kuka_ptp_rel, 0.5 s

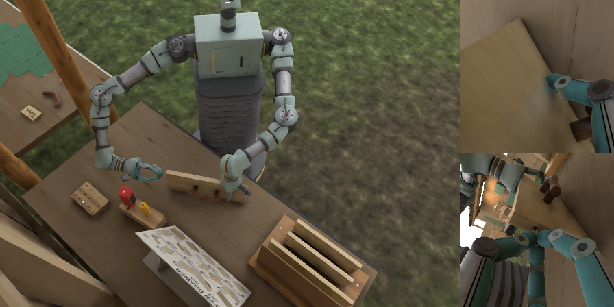R joints 58 67 -101 68 -142 -86 72, 464 -344 878, 31 95 -9, -2 -9 -100, 1, tips 0 -9 145, 7 4 146, -8 4 146. L joints 79 0 -96 61 -125 94 17, 555 -42 821, 1 -1 -100, 96 -30 1, 11, tips 0 19 145, 4 -9 140, -5 -9 141. Torso joints 358. Base. Camera 1151 -135 2141, -51 7 -86, 11 99 2

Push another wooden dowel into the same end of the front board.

R: PTP_REL {A1 0.23, A2 -0.36, A3 -0.03, A4 1.13, A5 -0.60, A6 1.87, A7 -0.81}
R: GRIP(0.2)
L: GRIP(42.3)
